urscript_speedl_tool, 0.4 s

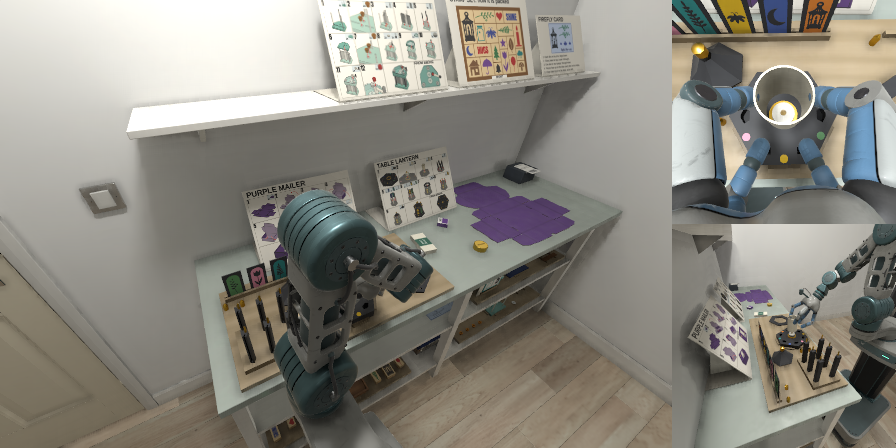R 48 610 558, -27 78 56, 88 44 -18, 68, tips 0 -49 157, 49 0 157, 0 39 155, -38 0 155. Base. Camera 748, 0 58 81, 100 0 0

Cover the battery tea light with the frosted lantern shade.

speedl(in_tool([-0.008, 0.008, 0.017, -0.01, -0.02, 0.01]), a=5)
rq_move(151)
set_thumb([0.000, -0.012, 0.004])
set_index([0.019, 0.000, 0.005])
set_middle([0.000, 0.019, 0.006])
set_ring([-0.019, 0.000, 0.006])
set_base([0.000, 0.000, 0.000])
